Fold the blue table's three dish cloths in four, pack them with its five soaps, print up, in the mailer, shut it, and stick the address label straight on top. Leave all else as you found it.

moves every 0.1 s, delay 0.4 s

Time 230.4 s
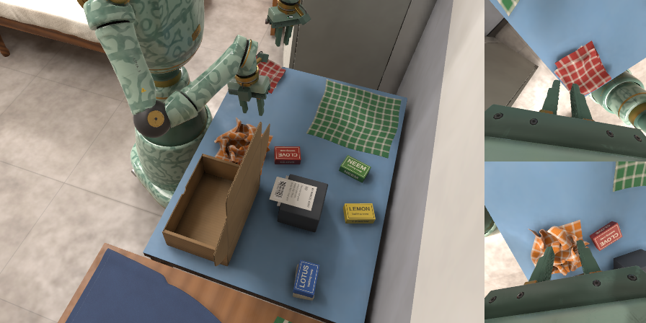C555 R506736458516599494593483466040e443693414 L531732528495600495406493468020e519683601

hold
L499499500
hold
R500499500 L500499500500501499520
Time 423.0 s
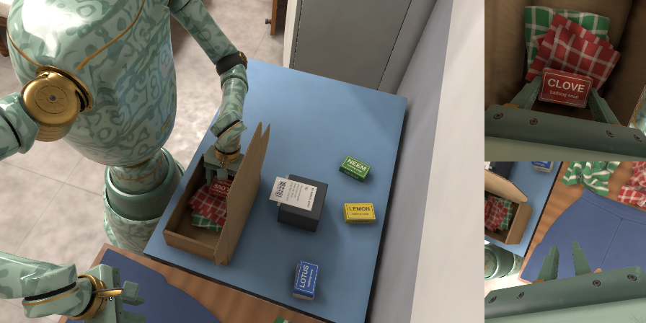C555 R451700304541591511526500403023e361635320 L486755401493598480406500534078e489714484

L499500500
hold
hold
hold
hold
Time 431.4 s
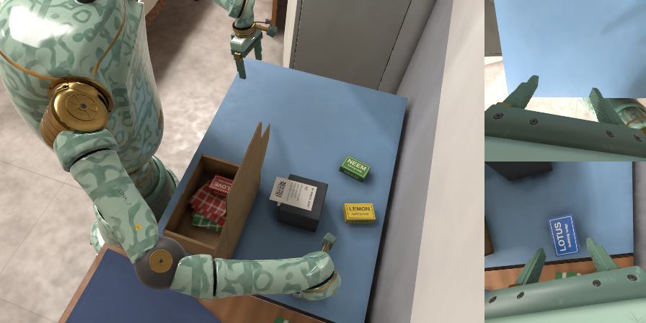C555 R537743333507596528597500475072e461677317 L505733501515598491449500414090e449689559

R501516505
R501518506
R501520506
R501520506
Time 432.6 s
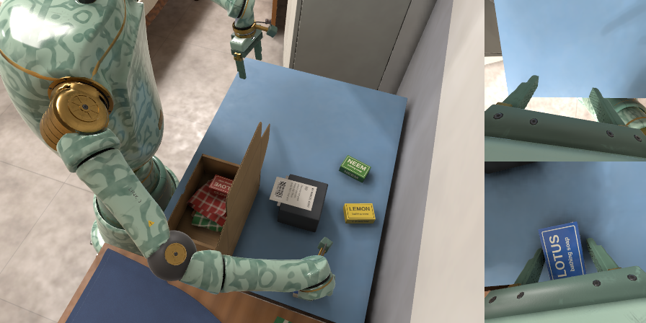C555 R538759338507596528597500474072e465684323 L505733501515598491449500414090e449689559

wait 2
R499499501500500499495
hold
R499499500500500500495
R500500499
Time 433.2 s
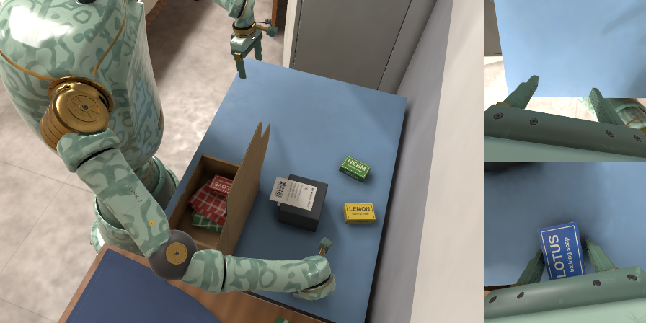C555 R538759338507596528597500475067e465684324 L505733501515598491449500414090e449689559

R500500500500500500495
hold
R499499500500501500495
hold
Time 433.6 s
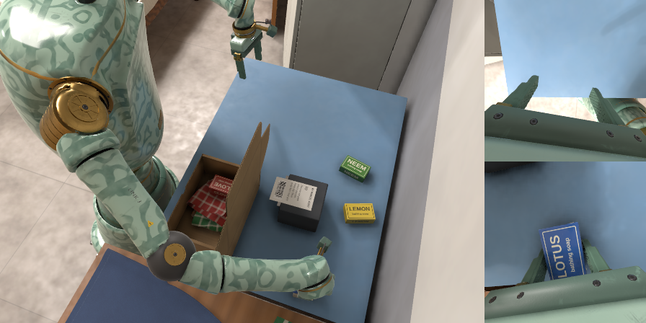C555 R538759338508596528597500475057e465684324 L505733501515598491449500414090e449689559

hold
hold
R500500500500500500495
hold
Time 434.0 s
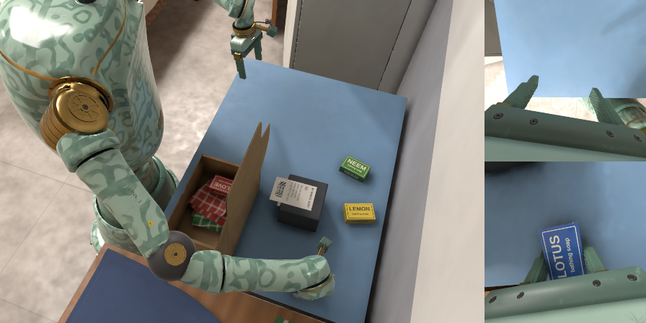C555 R538759338508596528597500475051e465684323 L505733501515598491449500414090e449689559

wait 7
R500498499
R500497499
R500494499
R499492499
R499491499501500500500
R499490499
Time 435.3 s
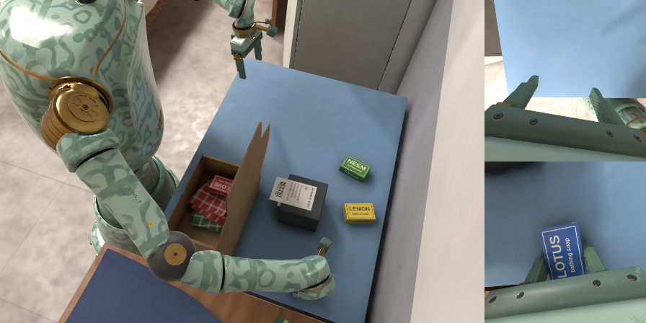C555 R538759337508596528597500475050e465684323 L505733501515598491449500414090e449689559

R499492499
R499495499
hold
hold
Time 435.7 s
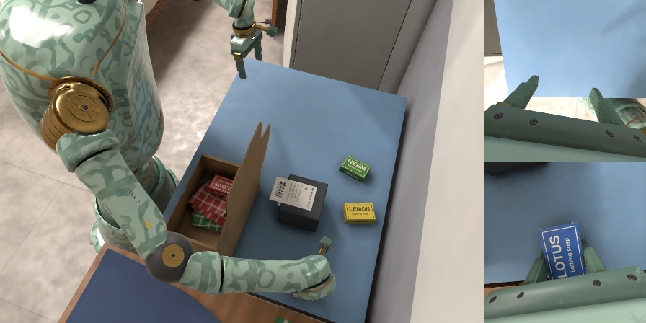C555 R538756337508595529597500475050e464683322 L505733501515598491449500414090e449689559

R500499500
hold
R499498500
R497496497
R495492494500502500500
R492486489500504500500
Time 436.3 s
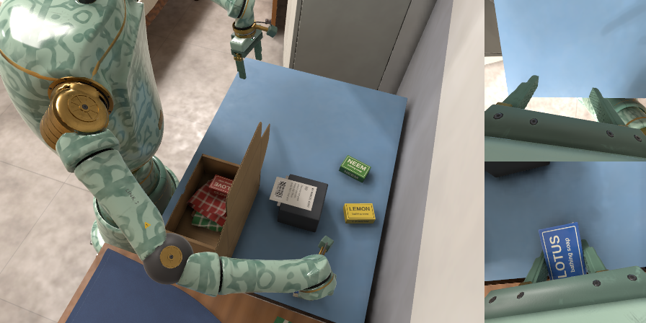C555 R538755337508595529597500475050e464682321 L505733501515598491449500414090e449689559

R489481484500505501500
R487478481500506501500
R486477480500506500500
R483480481500507500500
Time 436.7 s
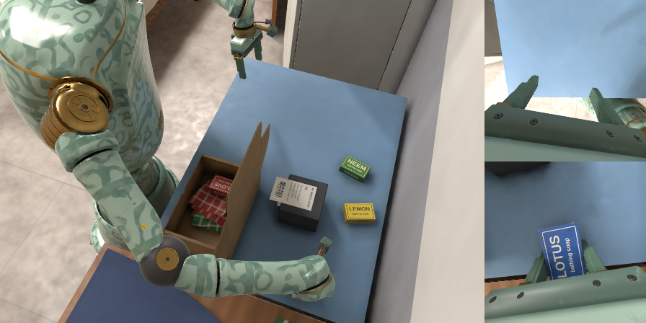C555 R536752334509596528596500472050e461680318 L505733501515598491449500414090e449689559

R481483482500509500500
R478486482500511500500
R475488482500512500500
R474489483500512500500
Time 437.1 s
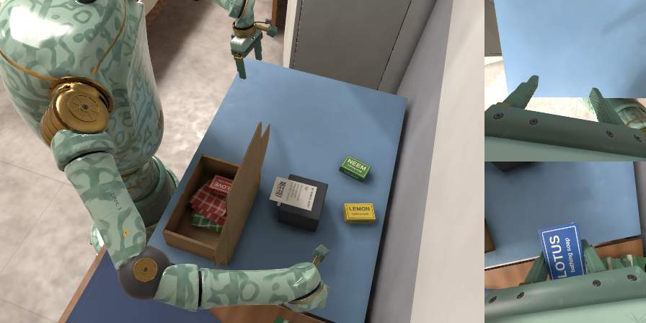C555 R531743326510596527593500464050e455676313 L505733501515598491449500414090e449689559

R474489483501512500500
R474489483501512500500
R475489482500512500500
R475490483500512500500
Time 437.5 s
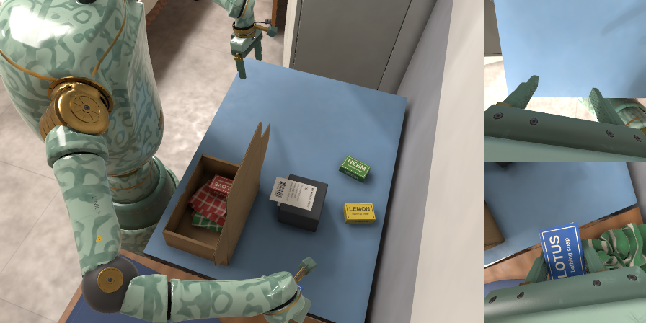C555 R521738319515596524586500449050e443669305 L505733501515598491449500414090e449689559

R477491484500511500500
R482493488500508500500
R488495493500505501500
R495497497
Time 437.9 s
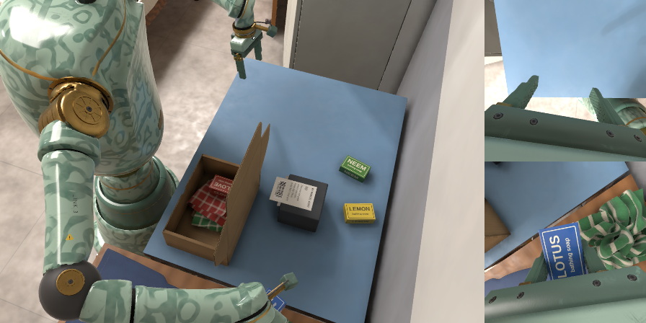C555 R510734311520596522575500434050e431660300 L505733501515598491449500414090e449689559

hold
hold
B500500497
B500502487
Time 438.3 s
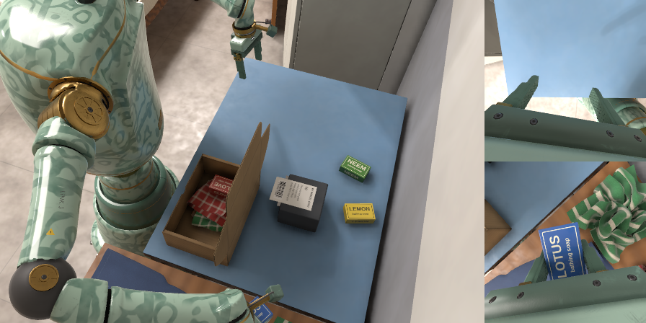C555 R503731307521596520567500426050e423653299 L505733501515598491449500414090e449689559

B501504473
B501505460
B502506448
R499499499 B502508438
B502509432
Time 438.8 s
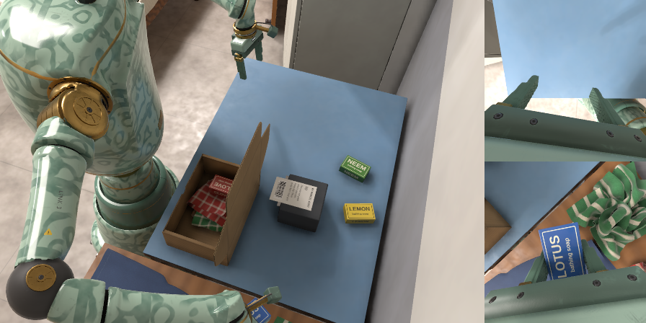C555 R501732305521596519566500425050e421653299 L506733500515598491448500415090e451689559

B502509428
B503509427
B503509428
B502508433
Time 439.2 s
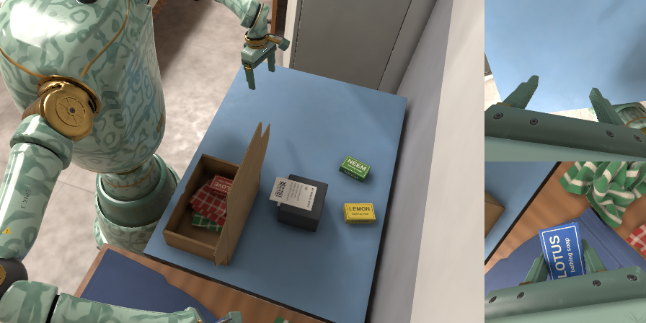C555 R481732295524596516554500416050e401653300 L515733486514598489435500424090e470689553

B502507440
B502506450
B501505462
B501503476
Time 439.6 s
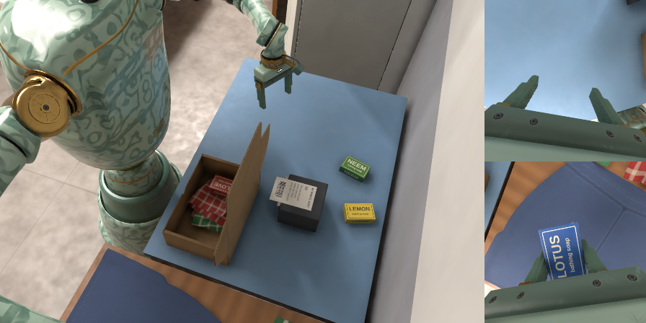C555 R445732284527596509532500405050e366653311 L525733461510598486419500442090e500689536

B500501489
hold
hold
hold
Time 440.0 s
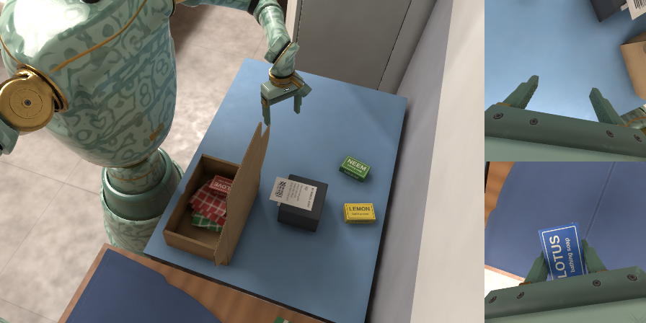C555 R424732282528596506518500402050e352653318 L528733447508598485411500454090e512689525

hold
R503499505500501500500 L503500499500499500497
R507499511500502500500 L506501498500498500500
R513498518500504500500 L511502496500496500497
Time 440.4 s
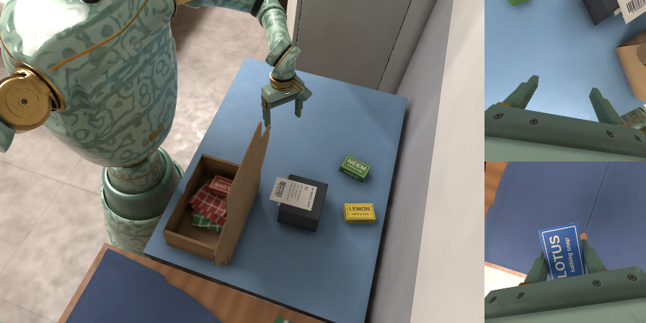C555 R422731282528596505517500402050e351653318 L528733446508598485411500455090e512689525

R518498524500505500500 L515502494500495500500
R521499529500506499500 L518502493499494499497
R522499531500506499500 L519503493499494499500
R522498531501506500500 L519503493500494500497
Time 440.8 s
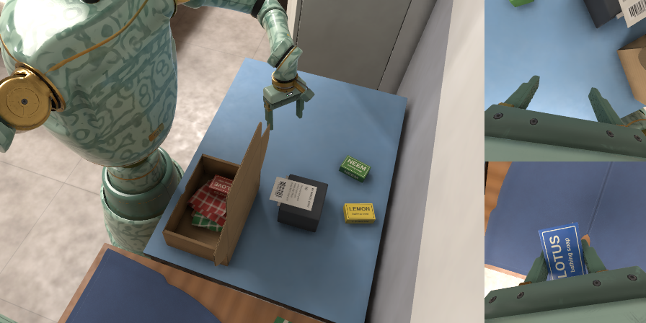C555 R425731287528596504514500401050e351653318 L531734445509598485412500452084e512689523

R523498531501506500500 L519502492500493500500
R523499530500506499500 L519502492499493499497
R523499531500506499500 L518503493499494499500
R522498532500506500500 L519503493499494499497
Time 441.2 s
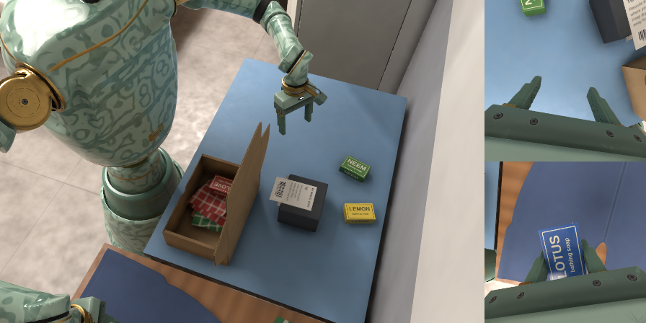C555 R435731300529596502505500400050e353655317 L539735441510598485417500444078e514691518

R523498531500506500500 L519503492500494499500
R523498530501507500500 L519502492500493499500
R522499531501507500500 L519502493500493499500
R522499531500506499500 L519503493499494500500
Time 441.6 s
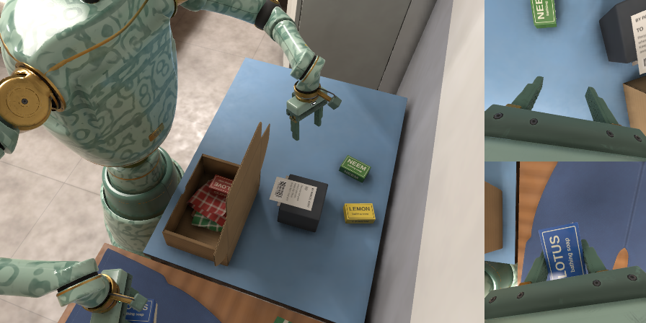C555 R443731311529596499497500400050e356659316 L546736438512598485422500437072e515692515

R522498531500506499500 L519502493499494499500
R522499532500506500500 L519502493499493499500
R521499532500506500500e534517500 L518503493500493499500
R520500533500505500500e534515501 L519503493500494499500
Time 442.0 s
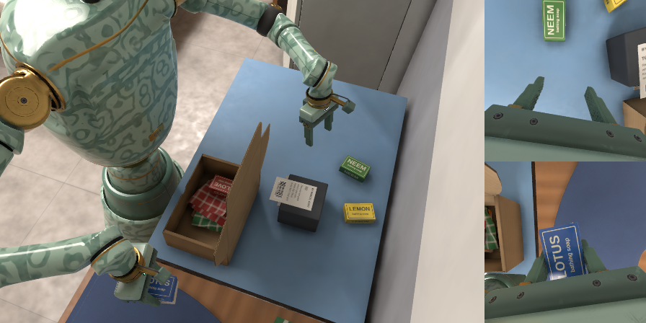C555 R453731324529596496487500401050e365668314 L555738435514598487429500430072e517693508

R519500532500504500500 L519502492499494500500
R519500533500504500500 L519502492499494499500
R519500533500505500500 L518504493500494499500
R518500533500505500500 L517505493500495499500
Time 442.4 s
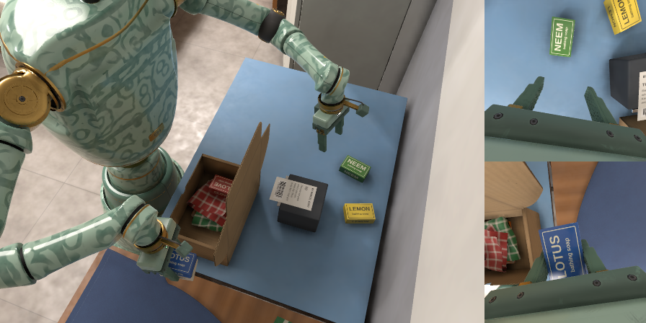C555 R463730338529596493478500402050e378676314 L563739432515598488436500423072e518693502

R518501533501504500500 L516507493499497499500
R517503529501503499500 L515510494499498499500
R514507524500503499500 L513513494500499500500
R510513516 L512513494
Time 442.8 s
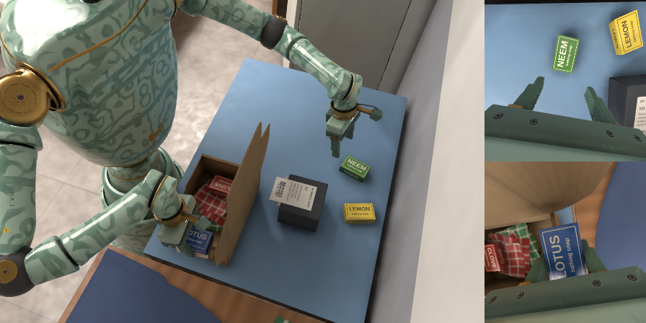C555 R471731352528596491471499404050e394683316 L571741428517598489444500417072e519692494

R507517509500501500500 L511511494
R504520504 L508509496
R503519501 L505505497
R502514501 L503502499
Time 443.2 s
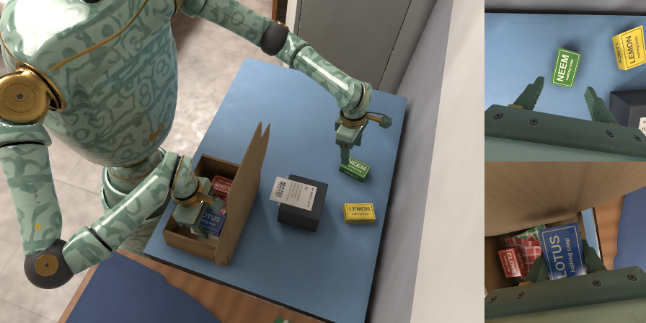C555 R478734364528595490466500406050e408688321 L578746425517598489446500416072e520692487

R501509501
hold
hold
hold
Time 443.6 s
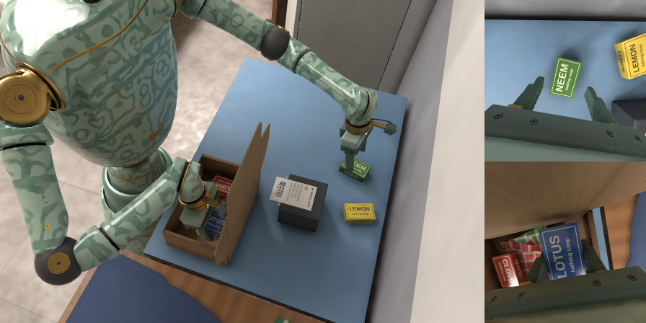C555 R481742365527596490466500406050e410692324 L581749424517598489445500416072e520691481

hold
R500501499 L500501500
R501503499 L500504500
R503506499 L501508499
R503508499 L502511499
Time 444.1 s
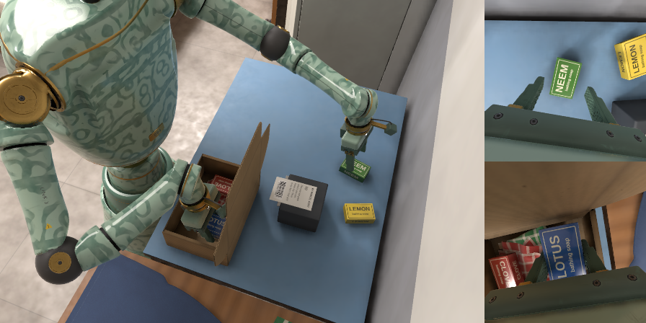C555 R481744365528596490466500406050e409694325 L581749424517598489445500416072e520691480

R503510499499500500500 L502512499
R502511499 L502512498
R501511500 L502513499
R500511500 L502512499
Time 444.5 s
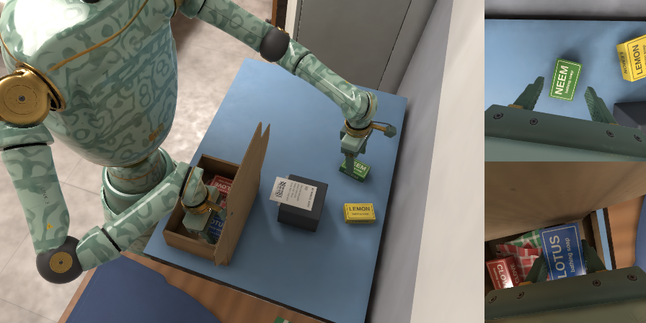C555 R482747365528596490466500406050e409695326 L582753423517598489445500416072e519691478

R500510500 L501508499
R500510500 L501504499
R500507500 L500502499
R500504500
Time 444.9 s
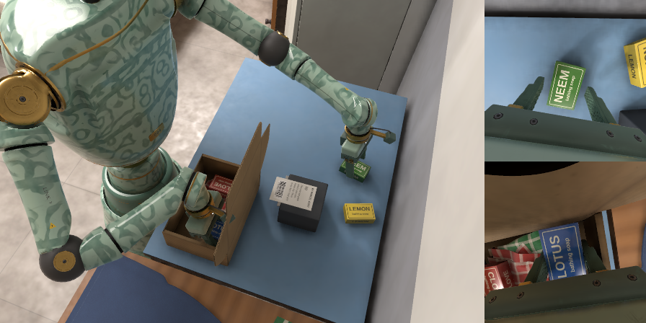C555 R483752364527596489466499406050e409697327 L583758423517598489445500416072e519691475

hold
hold
R499499501
hold
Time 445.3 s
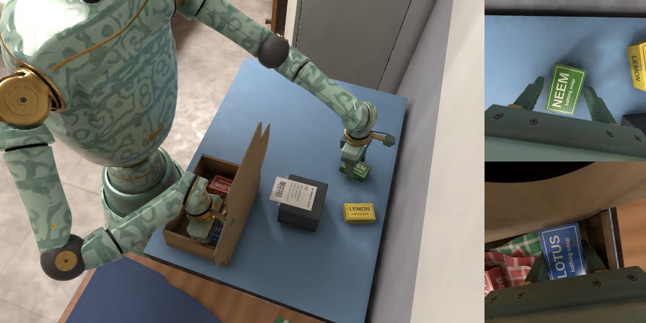C555 R483756364527596489465499406050e409699329 L583760422517598489445500416072e518691473

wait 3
R500499500
R500500500
R500501500
R499502501
R499502501
R499502501
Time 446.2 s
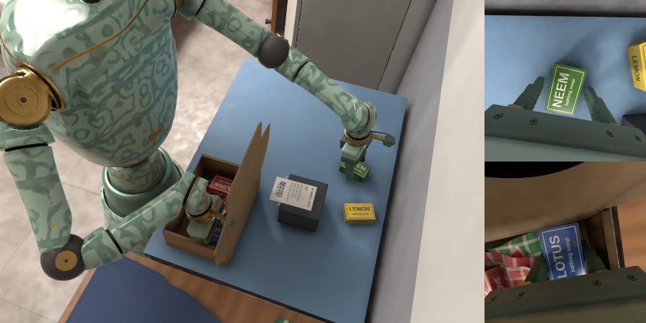C555 R483756364527596489465499406050e409699329 L583760422517598489445500416072e518691473

R500502501
R500502500
R499502500501500500500
R499502500
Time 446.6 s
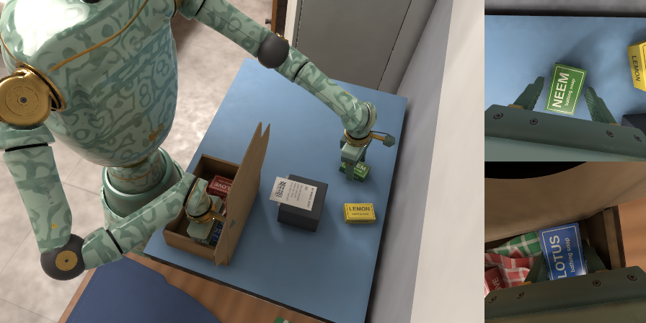C555 R483757364528596489465499406050e409699329 L583760422517598489445500416072e518691473

R499499500
hold
hold
hold
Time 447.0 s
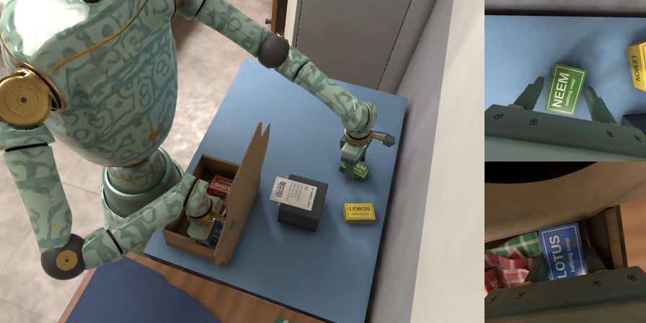C555 R483758364528596490466500406050e408700329 L583760422517598489445500416072e518691473

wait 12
R500500500500500500510 L500499500500500500497
R500500500500500500507
L499499500500500500497
R499499501
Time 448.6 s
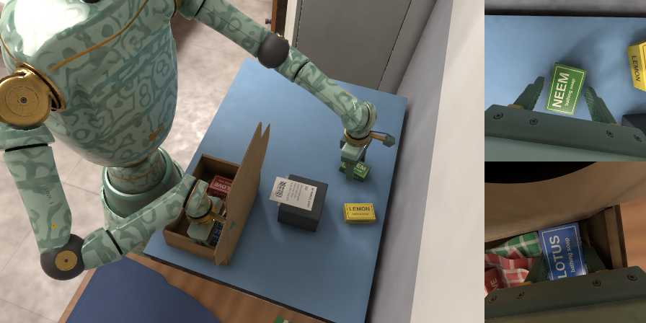C555 R483758364527596490466500406050e408700329 L583760422517598489445500416072e518691473

L500500501500500500497
hold
L500499500500500500497
hold
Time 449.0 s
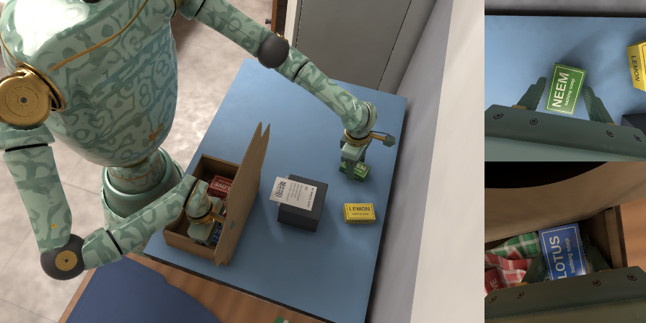C555 R483758364527596490466500406057e408700329 L583760422517598489445500416066e518691473

L499499500500500500497
R500500500
L500500500500500500497
hold
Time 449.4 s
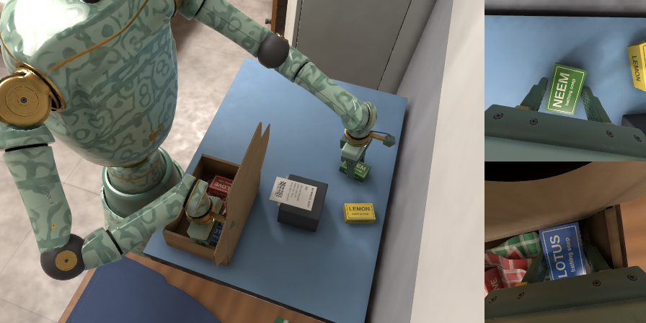C555 R483758364527596490466500406057e408700329 L583760422517598489445500416060e518691473

L500499500500500500497
hold
L499499501500500500497
hold
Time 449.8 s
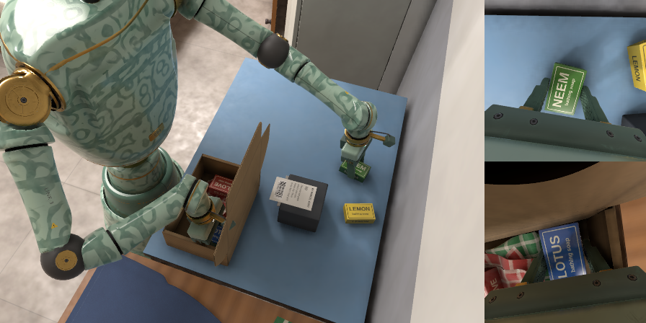C555 R483758364527596490465500406057e408700329 L583760422517598489445500416054e518691473

L500500500500500500497
hold
hold
hold
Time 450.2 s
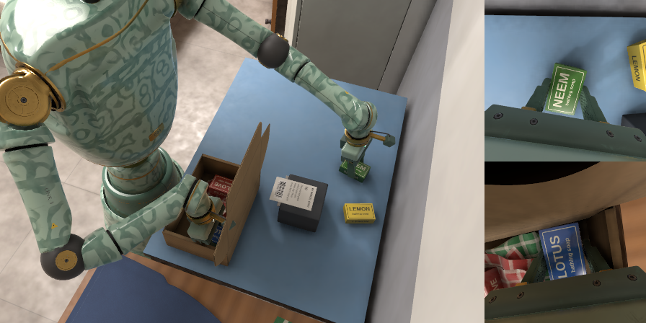C555 R483758364527596490466500406057e408700329 L583760422517598489445500416050e518691473

hold
L499500500500500500497
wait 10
R499496500 L499497501
R499493500 L497493502
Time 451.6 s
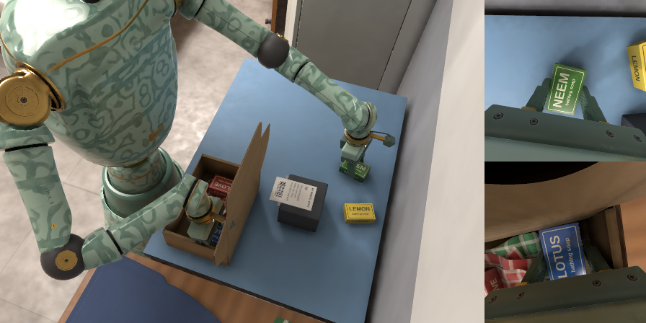C555 R483758364527596490466500406057e408700329 L583760422517598489445500416050e518691473

R499488501 L496486503500500499500
R499483501 L494482503
R498480501 L490481505
R498478501 L486481507499501500500
R496475501 L479482511499502500500
R495470500 L471484515500503500500
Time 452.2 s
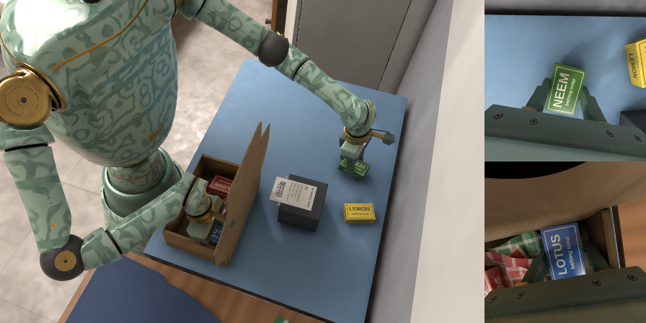C555 R483756365527596490466500406057e408699328 L582757423518598489445501416050e519692476

R491467497500499500500 L465486518500503501500
R488465493500498501500 L462487519500504501500
R484471485500495501500 L461487519501504501500
R481478476500492501500 L461488519501504501500
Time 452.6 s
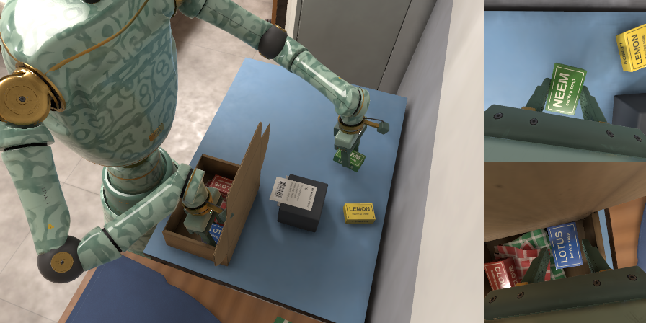C555 R481744365528596490466500406057e409693325 L574748427518598488444500417050e518695491

R478484468500489501500 L461488519500504501500
R476488465500488501500 L461488518500504501500
R476489464501488502500 L460490515500503501500
R476489464501487502500 L458492511500503501500
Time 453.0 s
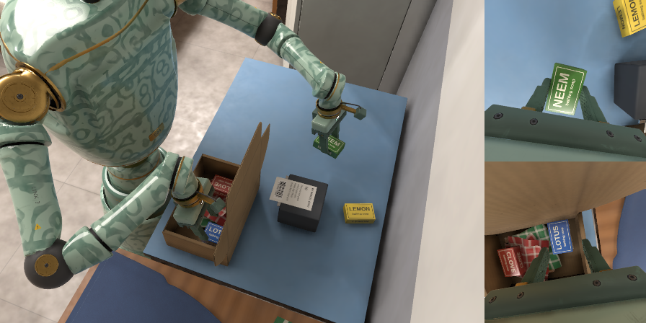C555 R476731360528596491471500404057e403685318 L558743435518598487440501420050e515696507

R476489464500487501500 L456495506500504501500
R475489464500487501500 L456497503501504501500
R474490465500485501500 L456497503501503501500
R473490465500484500500 L455497502500503500500
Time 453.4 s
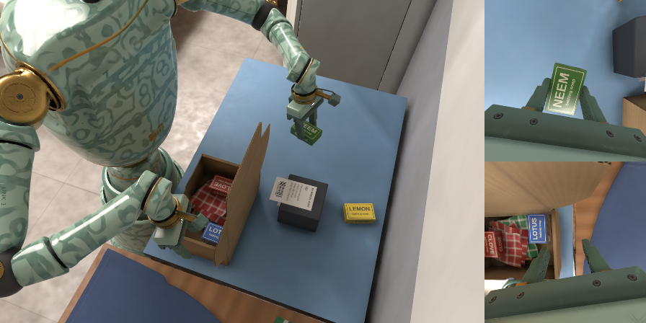C555 R467726347527596496487500401057e389678314 L543739441517598486436500423050e513693517

R473490466500484500500 L457497499500503500500
R473490466499484500500 L459497494
R474490467499484500500 L463497485500500501500
R476491469500485500500 L466498477500499501500e503518466
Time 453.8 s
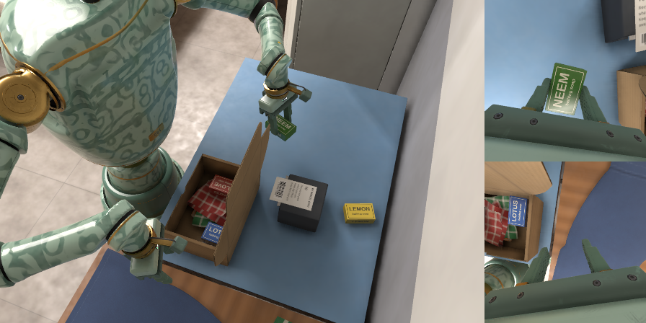C555 R456721331526597502507500400057e371668313 L525737443516598486432500427050e511692523

R482494477500489500500 L469499471500498500500e503518457
R488496486500493500500 L470499468500497500500e504514452
R494498493 L474498466500496501500e504509450
L476499465500495501500e502505449
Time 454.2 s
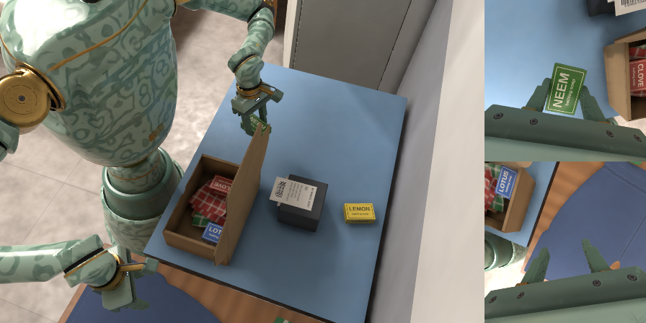C555 R443717315525597509534500406057e357657316 L505736439516598485430500428050e511698514

L478499463500494500500e499502449
L479499462500494500500e497500450
L479499462500495501500e499493451
L479499462500495501500e499488452
